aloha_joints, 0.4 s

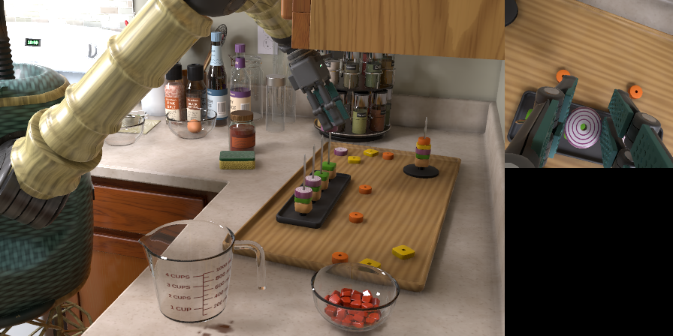R joints 145 29 49 110 103 78 106, 728 -160 1113, 37 -34 -86, -68 -74 0, 34. Torso joints 522. Base. Camera 76 -1314 1490, 34 87 -36, 93 -37 0
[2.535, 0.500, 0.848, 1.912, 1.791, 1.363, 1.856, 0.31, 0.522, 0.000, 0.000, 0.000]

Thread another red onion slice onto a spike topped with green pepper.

[2.525, 0.493, 0.841, 1.952, 1.780, 1.342, 1.904, 0.28, 0.521, 0.000, 0.000, 0.000]
